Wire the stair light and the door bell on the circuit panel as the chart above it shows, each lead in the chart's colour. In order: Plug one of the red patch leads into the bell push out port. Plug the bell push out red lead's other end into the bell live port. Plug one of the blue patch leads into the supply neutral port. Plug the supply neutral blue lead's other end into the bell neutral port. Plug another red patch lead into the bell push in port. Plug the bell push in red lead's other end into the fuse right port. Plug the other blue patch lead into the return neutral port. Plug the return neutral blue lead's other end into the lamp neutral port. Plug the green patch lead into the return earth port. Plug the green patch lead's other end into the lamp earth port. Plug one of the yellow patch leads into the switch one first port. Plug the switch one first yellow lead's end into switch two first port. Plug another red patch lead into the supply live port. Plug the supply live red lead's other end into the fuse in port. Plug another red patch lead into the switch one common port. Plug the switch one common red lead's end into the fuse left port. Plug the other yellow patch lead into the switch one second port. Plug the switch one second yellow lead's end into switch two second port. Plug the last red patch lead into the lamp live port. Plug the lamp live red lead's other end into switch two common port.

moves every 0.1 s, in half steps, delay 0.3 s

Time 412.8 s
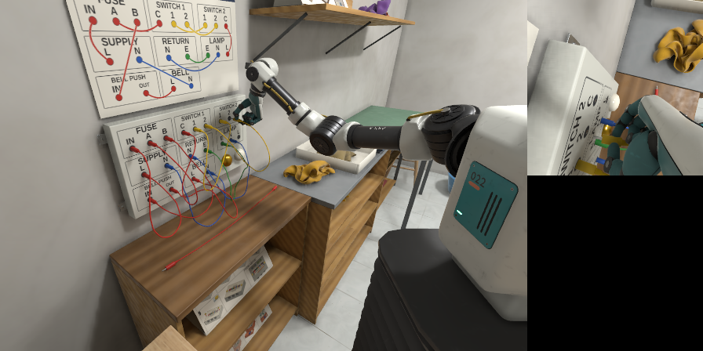C528 R475569495424563483547571553001t517534607i519556608m507544566r490541559l479541553e550563440

R500496502
R498496502t501504498l500499501
R498496502
R496496502
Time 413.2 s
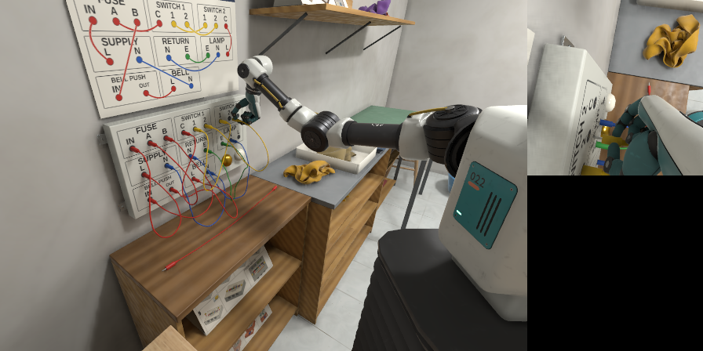C528 R474569496426566486554570547001t517534607i519556608m507544566r490541559l479541553e546559437

R496496502
R498496502
R498496500
hold
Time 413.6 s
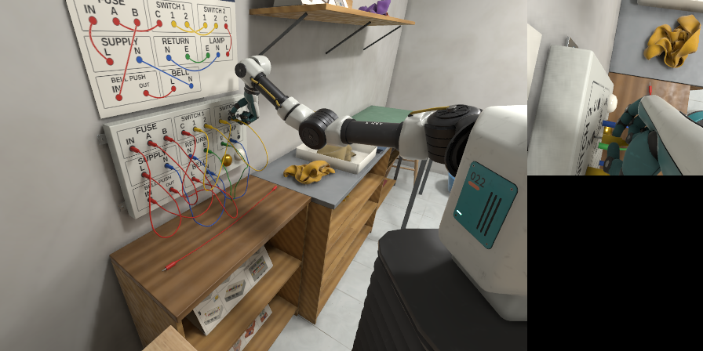C528 R473569497426566486554570547002t517534607i519556608m507544566r490541559l478540554e543556436

Rt502505498
Rt502505497i501495497r500501499l500501499
Rt502506497i501494497m500501498r500501498l500501498
hold
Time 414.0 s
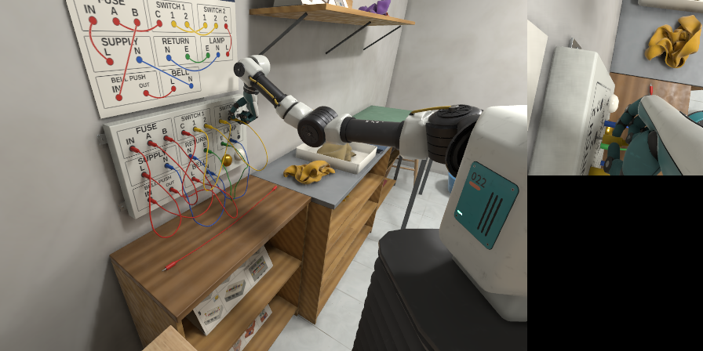C528 R473569497426566486554570547001t517534607i519556608m507544566r490541559l478540554e542555435

Rt502511494i502489494
R500498500502502504500t503517490i503484490
R498498502504504504500t503519488i503482488
R496498502m500500499r499501499l500500499
R494498503
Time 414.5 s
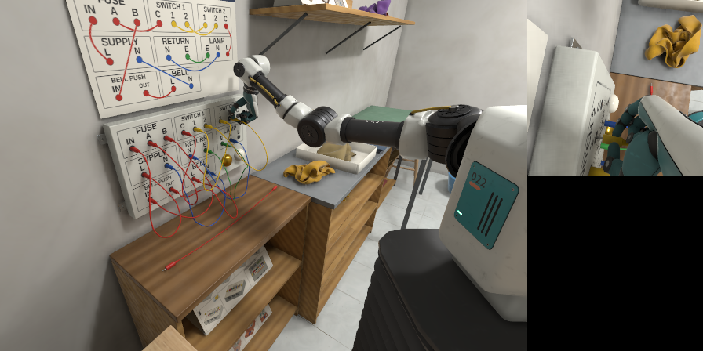C528 R473569497426566486554570547002t517534607i519556608m507545564r490542558l478541552e542555435

R494500503t503519489l500501499
R496498504r500500499
R493498505
R491500507
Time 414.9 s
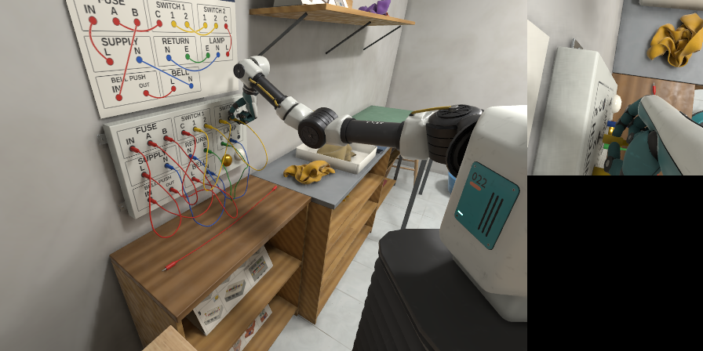C528 R471569498425565489553570548001t517534606i519555608m507545564r490543557l478541552e542555435

R491500505
R491500505
hold
hold
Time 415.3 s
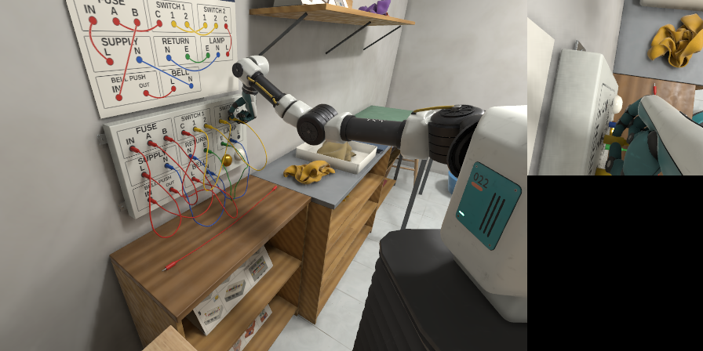C528 R471569499425565489553570547001t514535606i519556609m507545563r490543556l478542551e541552434

hold
hold
hold
R504496496m500500499
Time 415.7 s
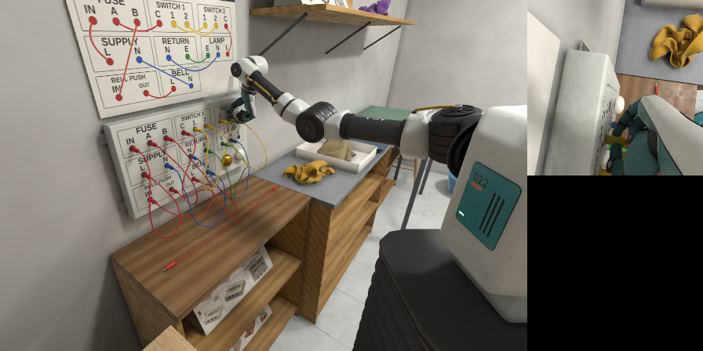C528 R470569499425565489553570548000t514535606i519556609m507545563r490543556l478542551e540551434

R509494495t505513493i503487491m500500502r500499502l501499501
R509494495t503503498i500499496m499499507r500498506l501498505
R511492495t502496500i499508499m499500508
R521486496t502494500i499509499m500499508r500499507
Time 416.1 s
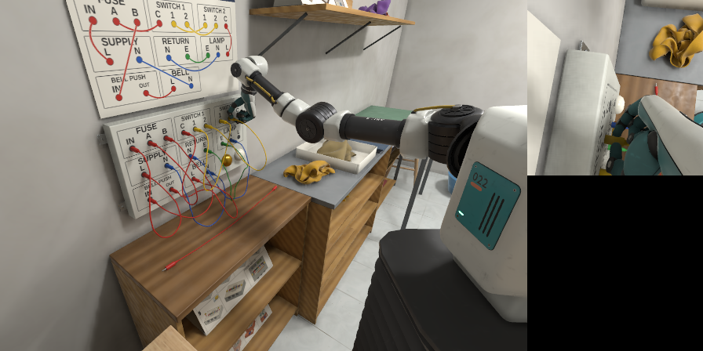C528 R470569499425565489553570548001t515535606i519556609m507545563r490543556l478542551e540552434

R533478496t502494501i499509500m500500505r500499505l500500502
R548464490504494502500t501497500i500503500r500499503l500500502
R555454478509486505500r500500502
R542460453517474506500t499501500l500500502
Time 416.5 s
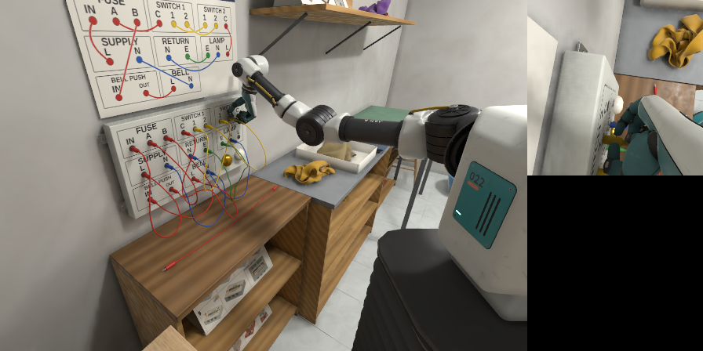C528 R471568499425565489553570547007t517532606i518562607m506544571r490541562l478540556e542554435

R523476426524466505500
R504498402526460503500
R494518380528454501500l501499501
R490536368526452499500
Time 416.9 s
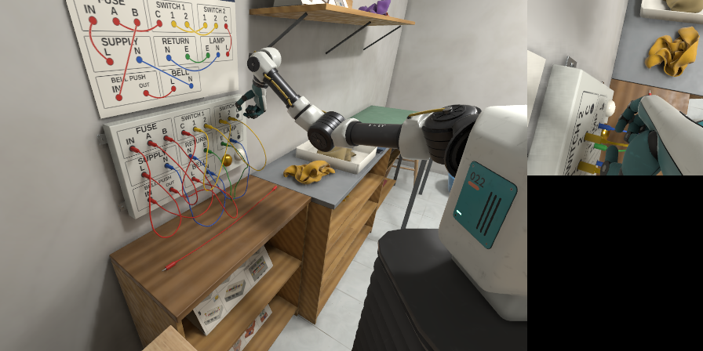C528 R481561493424564486545567559011t518529606i518565607m506544574r490540566l478540558e557565444

R488550366524452499500
R487560372522452499500
R487568376522454499500
R490574380520454500500
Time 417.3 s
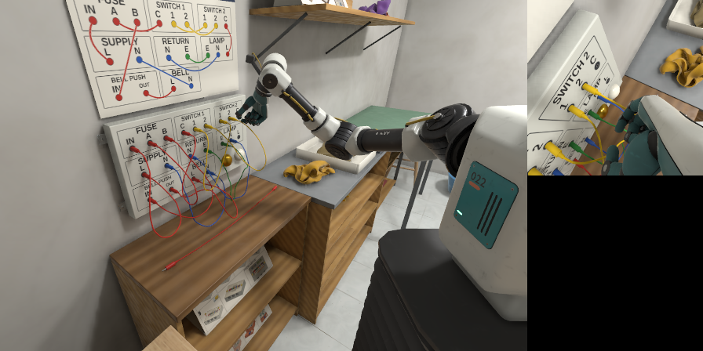C528 R480565473429567478527554580010t517530606i518565607m506544574r490540566l479539559e567572447

R492578380518456502500
R496582385518456504500
R495584387518456504500
R497588389518456504500
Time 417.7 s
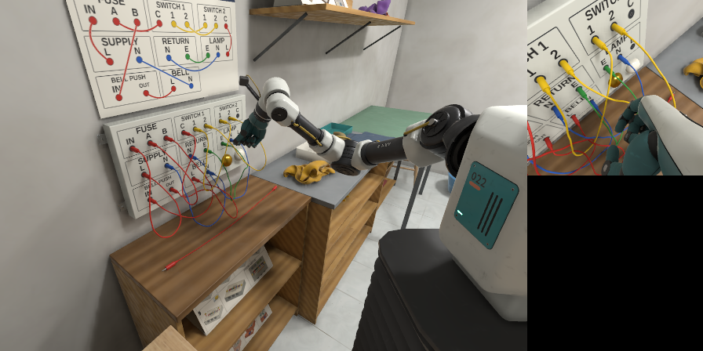C528 R478579448438572468500541591010t517530606i518565607m506544574r490540567l479539559e571585441

R497588391516458504500
R497590393518458504500
R492592394517458506500
R488594396519460506500
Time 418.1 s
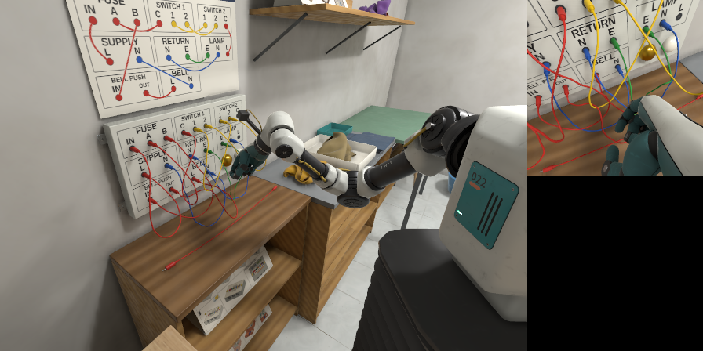C528 R477596425447575459470529591010t517530606i518565607m506544574r490540567l479539559e572605423

R480594399519462506500
R467596403521464507500
R452596414523466509500
R431590435521472509500
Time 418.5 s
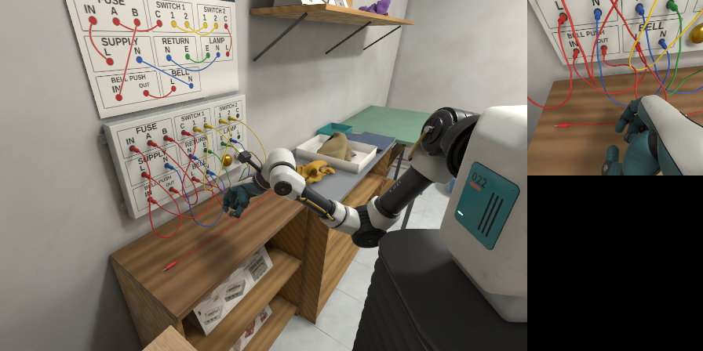C528 R475616404457579455444516581010t517530606i518565607m506544574r490540567l479539559e577619396

R405574469519480510500
R393552505513488508500
R395526538
R411506556
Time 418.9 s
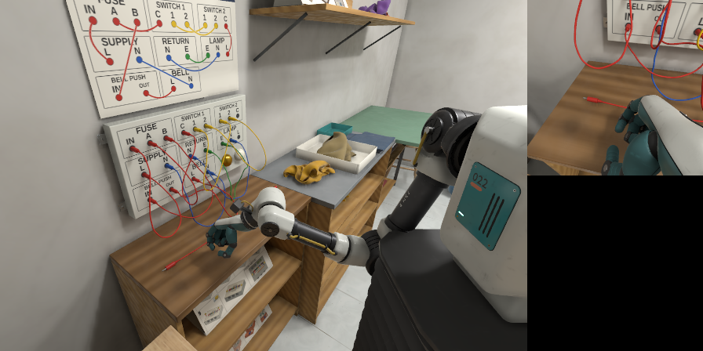C528 R466636387464583458426502567010t517530606i518565607m506544574r490540567l479539559e576621375

R435494557498504502500
R461490544
R481488524500504500500
hold
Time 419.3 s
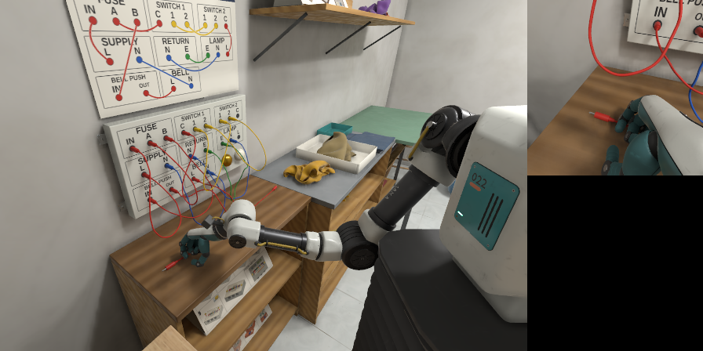C528 R445644391464585461422496562010t517530606i518565607m506544574r490540567l479539559e560615380

hold
hold
hold
hold
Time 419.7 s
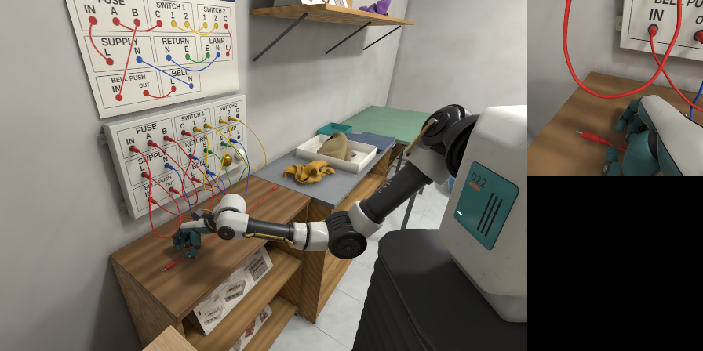C528 R440643397464584461423497564010t517530606i518565607m506544574r490540567l479539559e555611383

R500496502
R500496502
hold
hold
R490502485
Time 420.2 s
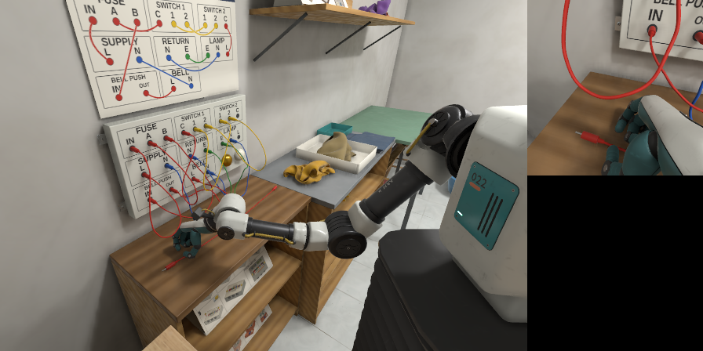C528 R439643397464585461423497564010t517530606i518565607m506544574r490540567l479539559e555611383

R479508471
R474516465
R478520467
R484520478
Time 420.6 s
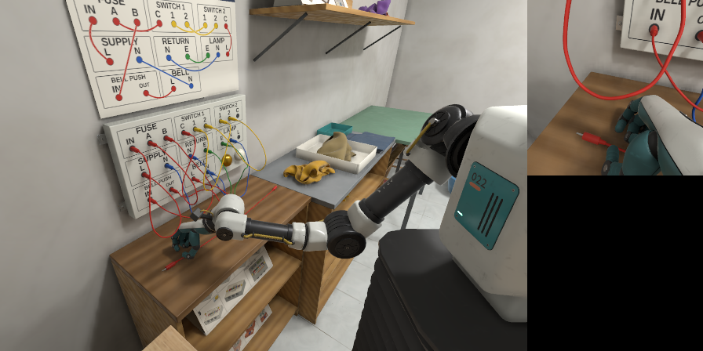C528 R437644395464584461423497564010t517530606i518565607m506544574r490540567l479539559e553610382

R493518487500502502500
R498510496
hold
hold
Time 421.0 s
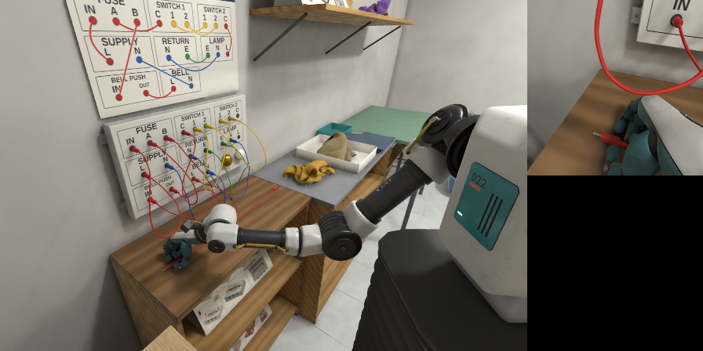C528 R433648391464584461423497564010t517530606i518565607m506544574r490540567l479539559e550608379

hold
Rt500499500
Rt500504500i500495500
hold
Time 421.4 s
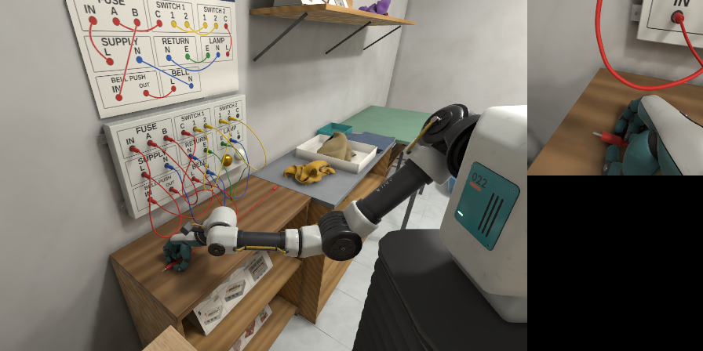C528 R433649390463584461424496565010t517530606i518565607m506544574r490540567l479539559e549608378

hold
Rt500502500i501495500
Rt500502500
Ri500495500
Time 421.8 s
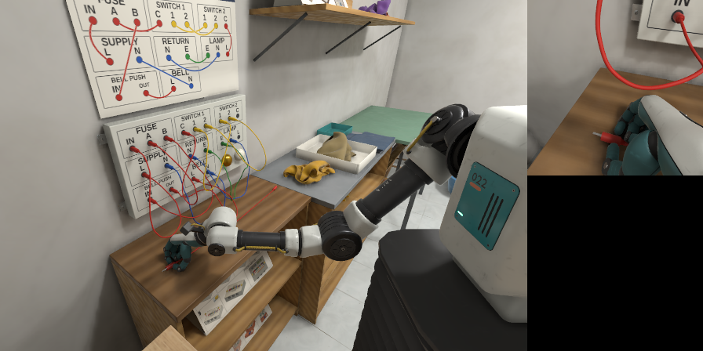C528 R433649390463584461424496565005t518533606i518561608m506544574r490540567l479539559e549608378

Rt499500500i500498499r500500499
Rt500503499i501496498m500500499r500500498l500500499
Rt500506497i501493496m500500497r500500497l501500497
Rr500500497
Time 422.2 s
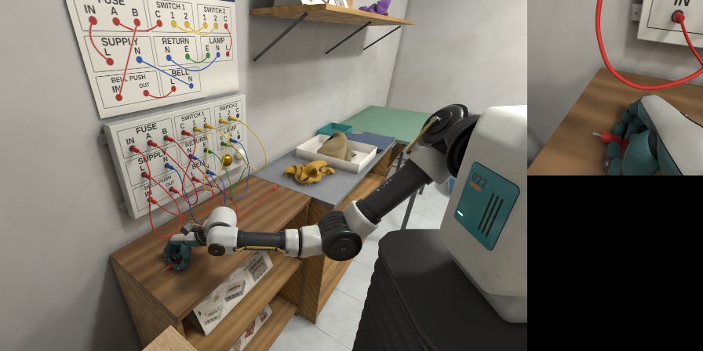C528 R433649390463584461424496565002t518534606i518558608m506544574r490540567l479539559e549608378

R502496498i501494497m500500497r500500497l501500497
R507484493t500504498i501496498m500500497r500500497
R516472482500498500500t500502499i501497499m500500497r500500497l500500498
R539468462m500500497r500500497l500501498
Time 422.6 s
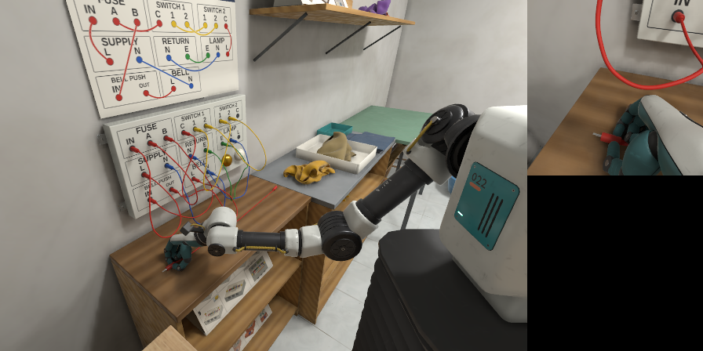C528 R433649390463584461424496565001t518534606i519556607m506544571r490540563l479539557e549608378

R563466445i500497499r500501498
R579448443t500503499l500501499
R578420455500502500500i500496498m500500499
R552390484t500504498m500501498r500501499l500501499
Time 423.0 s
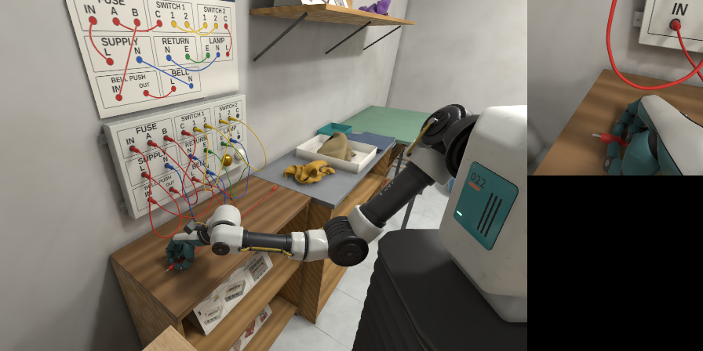C528 R438645386463584461423497564001t518534606i519557608m506544567r490540560l479540554e553610376

R523370511t500505498i501495497r500501498l500501498
R520360535496506500500i501494497m500501498
R534370550492512497500t501506497m500500498r500501498
R546382568486520496500
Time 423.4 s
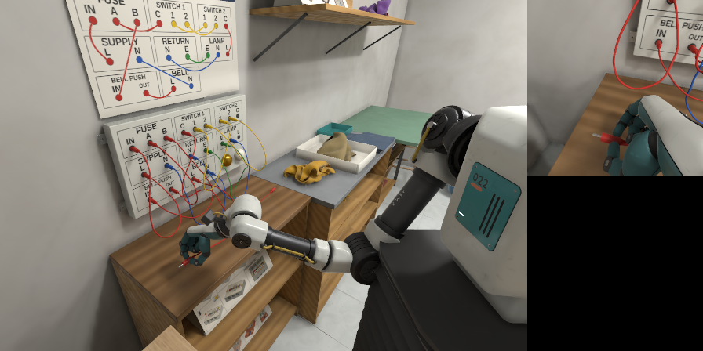C528 R451628379462584461424496565001t518534606i518557608m506544566r490541559l479541553e564616367

R551388583484526498500t501507497i501494497
R551400597482532498500r499501499l500500499
R550412607482536496500
R549424613480540496500
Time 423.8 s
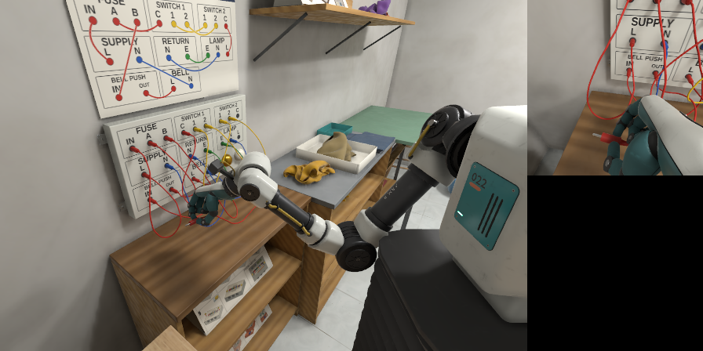C528 R458604391459582460431502573001t518534606i519556608m506545563r490542557l478541552e558613375

R551430617481544494500
R550436619481546494500t500506497
R550440621483546494500
R550446623481548492500
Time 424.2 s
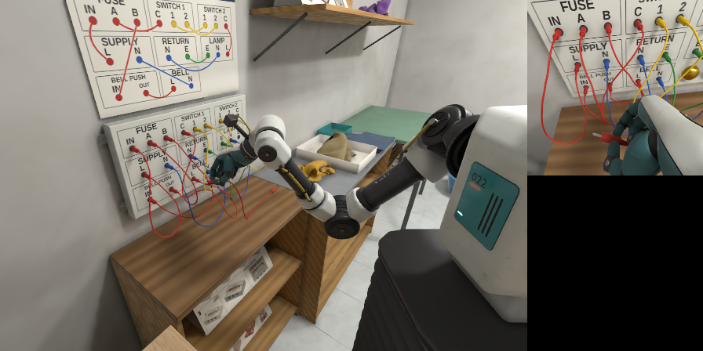C528 R468588413450578461453514587001t518535606i519556608m506545563r490543556l478541551e556609399

R550452623481550490500
R552458623481554490500
R550464625483556488500
R549476627483556488500
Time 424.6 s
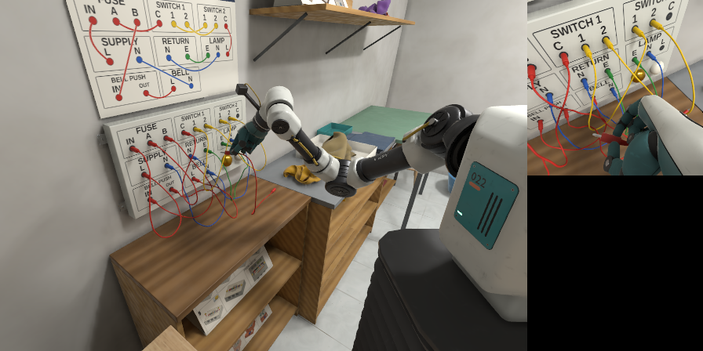C528 R477577438443576468485528595001t517535606i519556608m506545563r490543556l478541551e564595429

R545490628483554488500t501505498i501495498
R539510630485548490500t500503499i500497499l501500501
R531530627487542494500m500500501r500499501l501500502
R520554621490536499500i501496498m500500502r500499502
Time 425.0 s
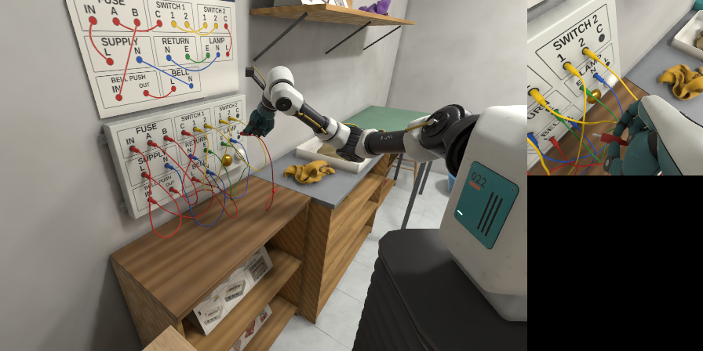C528 R488572468439578484528540587001t517535606i519556608m506545563r490543556l478541551e578570452

R505570611491530505500t500505498i501495497
R485574591495522507500t501506498i501494497m500500501r500501500
R467566571499516508500t501506497m500500499r500501499l500500499
R455544543t501507497i501493497m500500498r500501498
